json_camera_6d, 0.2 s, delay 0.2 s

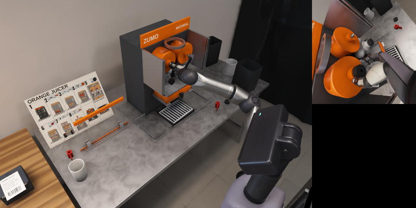R 91 -197 1180, -66 -50 56, 53 21 82, 43, tips 13 11 104, 20 67 105, 6 67 105, -9 34 55. Base. Camera 1775, 0 -74 -68
{"arm": {"position": [0.091, -0.197, 1.180], "rotation": [0.528, -0.839, -0.131, 0.532, 0.207, 0.821], "gripper": 0.043, "thumb": [0.013, 0.011, 0.104], "index": [0.020, 0.067, 0.105], "middle": [0.006, 0.067, 0.105], "ring": [-0.009, 0.034, 0.055]}, "base": [0.000, 0.000, 0.000]}

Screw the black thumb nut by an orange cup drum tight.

{"arm": {"position": [0.092, -0.198, 1.179], "rotation": [-0.167, -0.622, -0.765, 0.729, -0.600, 0.329], "gripper": 0.043, "thumb": [0.013, 0.011, 0.104], "index": [0.020, 0.066, 0.105], "middle": [0.006, 0.067, 0.105], "ring": [-0.009, 0.034, 0.054]}, "base": [0.000, 0.000, 0.000]}
